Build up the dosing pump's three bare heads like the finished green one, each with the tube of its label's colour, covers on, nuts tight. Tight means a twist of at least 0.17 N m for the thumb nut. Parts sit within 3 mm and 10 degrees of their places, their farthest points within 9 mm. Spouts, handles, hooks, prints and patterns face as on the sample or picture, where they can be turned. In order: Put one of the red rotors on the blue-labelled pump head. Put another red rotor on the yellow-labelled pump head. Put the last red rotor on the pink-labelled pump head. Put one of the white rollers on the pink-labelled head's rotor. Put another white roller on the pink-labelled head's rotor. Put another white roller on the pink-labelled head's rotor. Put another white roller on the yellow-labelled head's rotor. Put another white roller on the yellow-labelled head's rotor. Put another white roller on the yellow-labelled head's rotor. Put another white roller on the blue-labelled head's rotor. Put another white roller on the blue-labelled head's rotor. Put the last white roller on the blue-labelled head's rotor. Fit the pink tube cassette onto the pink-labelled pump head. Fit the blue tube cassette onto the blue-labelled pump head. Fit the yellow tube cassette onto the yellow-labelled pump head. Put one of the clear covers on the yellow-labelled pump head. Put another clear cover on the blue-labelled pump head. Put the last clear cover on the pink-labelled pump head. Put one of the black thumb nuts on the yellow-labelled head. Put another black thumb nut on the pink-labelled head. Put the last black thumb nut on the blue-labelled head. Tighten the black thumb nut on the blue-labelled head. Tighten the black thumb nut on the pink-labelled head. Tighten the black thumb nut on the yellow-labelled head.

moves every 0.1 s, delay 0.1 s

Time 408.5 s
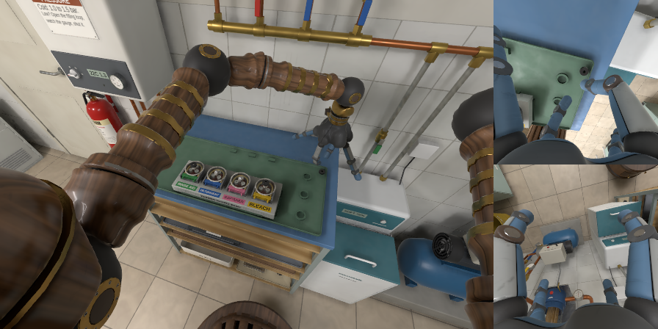C548 R706611288500600500475500597195t500390679i609500679m500609679r391500679e608552323 L578649391500600498573501568032t500526678i646500657m500475678r356500659e479552367

L503522502502492499500
L498514501501498499500
L499506499
hold
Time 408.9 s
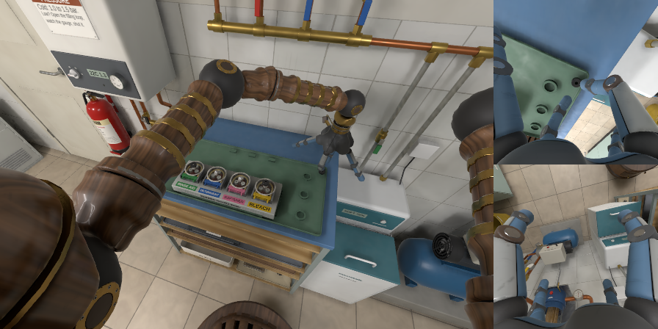C548 R705610288500600500475500597195t500390679i609500679m500609679r391500679e608552323 L582659393500600500563501578032t500526678i646500657m500475678r356500659e485558366

L499499499
hold
hold
hold
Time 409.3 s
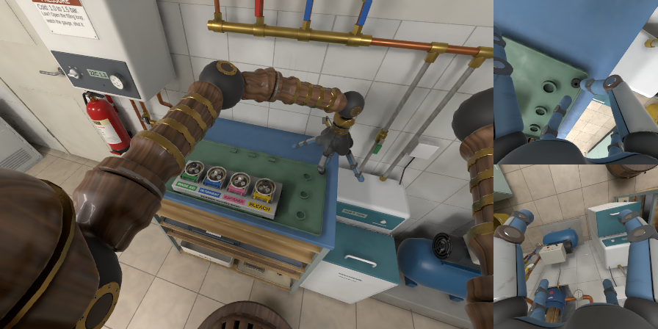C548 R705611288500600500475500597195t500390679i609500679m500609679r391500679e608552323 L582659393500600500563500578032t500526678i646500657m500475678r356500659e485559366

hold
hold
L498499499
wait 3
L499505498t500499500m500501500r498500498
L499511497t500494497i498500502m500509496r501500500
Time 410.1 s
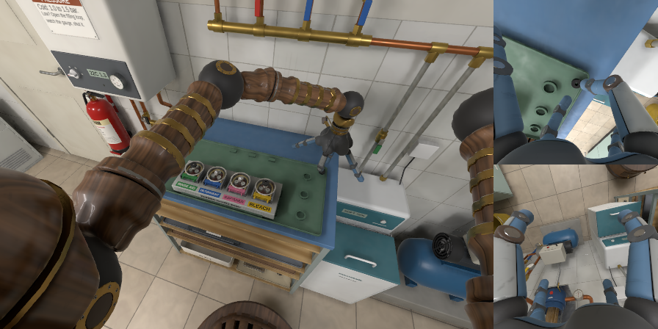C548 R705610288500600500475500597195t500390679i609500679m500609679r391500679e608552323 L582660393500600500563500578032t500526678i646500657m500475678r356500659e485558366

L498516498500499500500t500499499i499500500m500502499r498500498
L498516499t500494497i498500502m500509495r499500499
L499514499t500490495i494500505m500514492r501500501
L499509499t500487494i493500506m500518490r506500505
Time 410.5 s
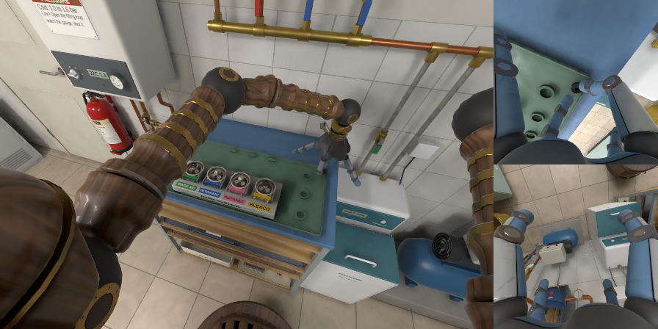C548 R705611288500600500475500597195t500390679i609500679m500609679r391500679e608552323 L582667392500600499562500578019t500521676i642500661m500482675r359500662e486562366

L498504498t500492496i491500507m500512494r508500506
L497502498t500509505i506500495m500488507r493500494
L497502498t500515509i507500494m500481511
L497503497t500517509r492500493
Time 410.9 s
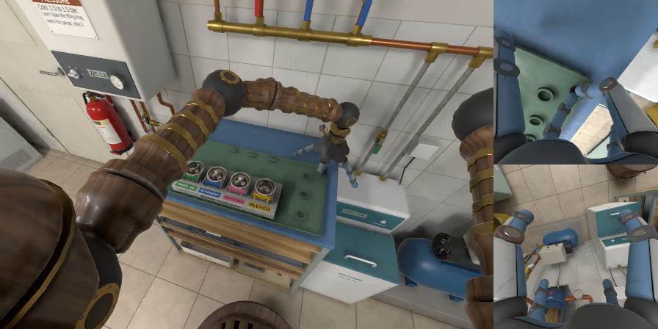C548 R705610288500600500475500597195t500390679i609500679m500609679r391500679e608552323 L582668392500600500562500578004t500515673i639500663m500491671r361500663e486564366

Lt500509504i504500496m500482509r496500496
Lt500499499i503500497m500480510r498500498
Lt500495498m500478511
Lt500497499m500487506
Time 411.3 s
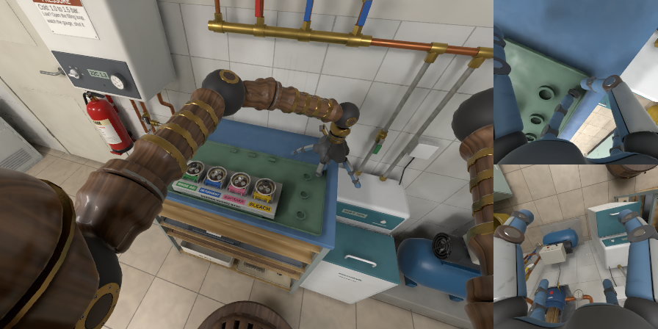C548 R706611289500600500475500597195t500390679i609500679m500609679r391500679e608552323 L582669392500600500562500578031t500526680i645500658m500475679r354500658e486563366

Lm500499501
Lm500501500
hold
Lm500502500
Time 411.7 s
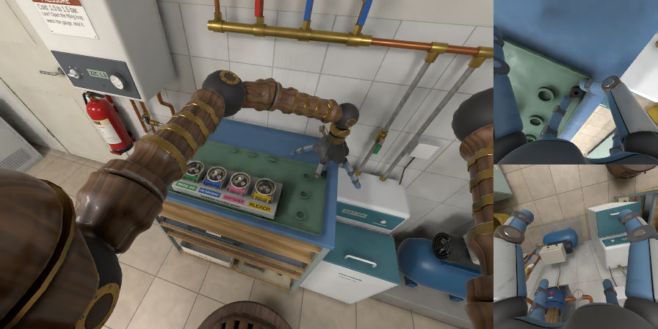C548 R705610288500600500475500597195t500390679i609500679m500609679r391500679e608552323 L582669392500600500562501578032t500524679i646500657m500473680r354500657e486564366

hold
Lm500502500
L500500499
Lm500502499
Lm499503499
hold
Lm499503499
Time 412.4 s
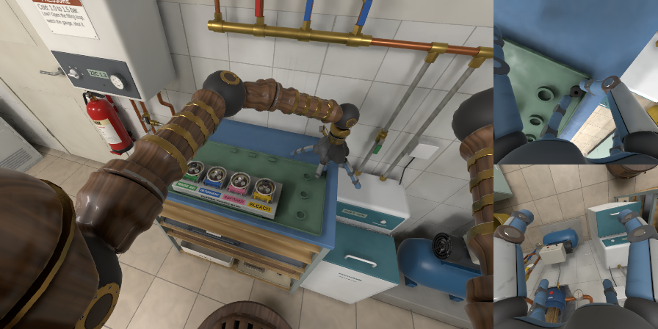C548 R706610289500600500475500597195t500390679i609500679m500609679r391500679e608552323 L582669391500600499562501578030t500524679i646500657m501475679r354500657e486564366

Lt500497500m499504499
Lt500495500m500506500
Lt500495500
Lt500498499m500502499
Lt500494497i497500503m500508496r504500503
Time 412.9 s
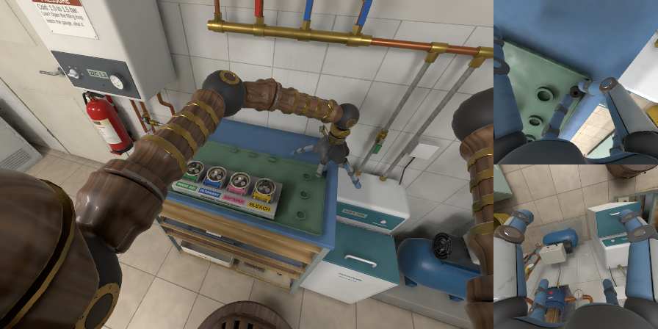C548 R705611288500600500475500597195t500390679i609500679m500609679r391500679e608552323 L582669392500600500562500578021t500521679i646500657m500480679r354500657e486564366

Lt500490495i492500506m500513493r507500506
L498498499t500489495m500514493r508500506
L498491499i492500506r508500506
L497481499i492500506m500514493r508500506
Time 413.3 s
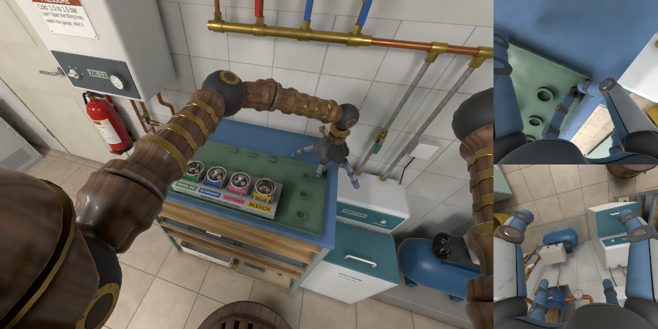C548 R705610288500600500475500597195t500390679i609500679m500609679r391500679e608552323 L582669391500600500562500578018t500519678i639500663m500481678r360500662e486564366

L492469498i492500505r508500505
L485461496i492500505r508500505
L473462493i492500505m500514492r508500505
L461468491i492500504r508500505
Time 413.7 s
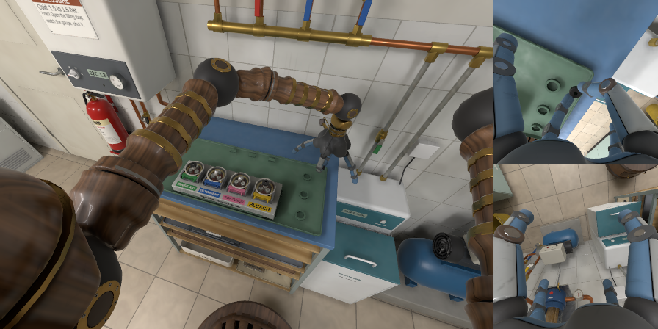C548 R705611288500600500475500597195t500390679i609500679m500609679r391500679e608552323 L579658391500600500562500578018t500519679i630500669m500481678r370500669e480556367

L453478490i492500504r508500505
L450487489i493500504r509500504
L448493488m500513493r508500504
L448497487i495500503
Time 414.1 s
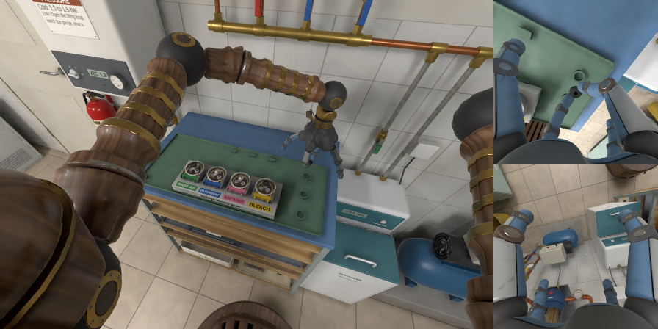C548 R706610288500600500475500597195t500390679i609500679m500609679r391500679e608552323 L560648387501600501562499578018t500519679i621500674m500482678r379500674e461545370

L447499487
L447500488
L447500488
L447500488
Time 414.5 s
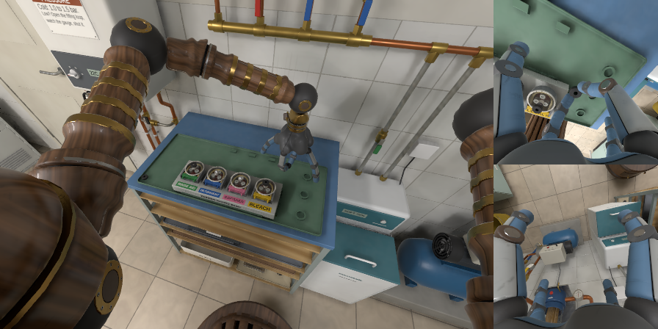C548 R706610288500600500475500597195t500390679i609500679m500609679r391500679e609552323 L538647382501600501562499578018t500519679i616500677m500482678r384500677e440539370

L447499488500499501500
L448500488
L450500488
L453500489
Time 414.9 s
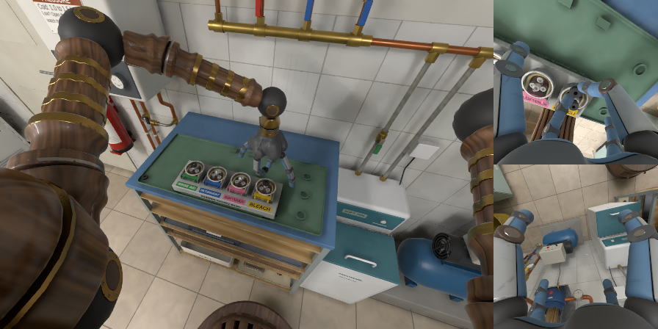C548 R706610288500600500475500597195t500390679i609500679m500609679r391500679e609552323 L516647377500600501561499579018t500519679i616500677m500482678r384500677e421533365

L460500490
L468499492
L479499495
L488500497
